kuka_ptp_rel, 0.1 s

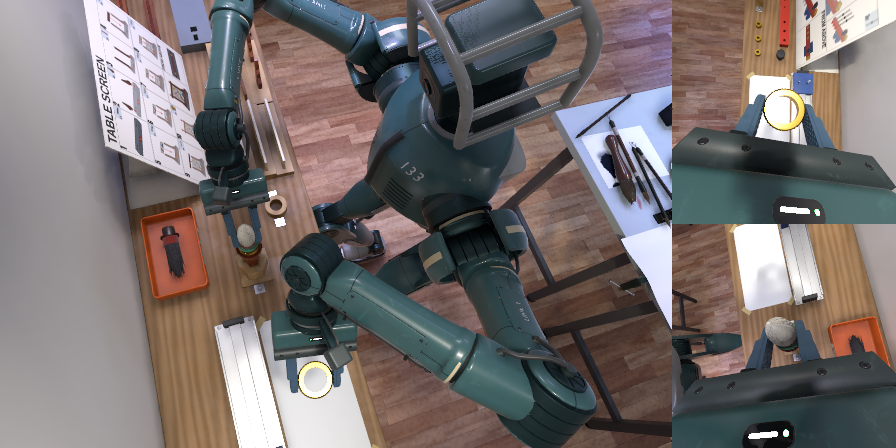R joints 116 26 -104 101 -52 48 -24, 423 59 207, 0 61 -79, 100 -1 -1, 31. L joints 157 45 -133 115 -77 109 127, 378 338 305, 11 60 -79, 99 -17 1, 51. Torso joints 304. Base. Camera 423 352 986, -20 -32 -92, -95 30 10

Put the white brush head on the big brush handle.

R: PTP_REL {A1 -0.22, A2 -0.06, A3 -0.14, A4 0.02, A5 -0.20, A6 -0.23, A7 -0.02}
R: GRIP(0.0)
L: GRIP(41.1)
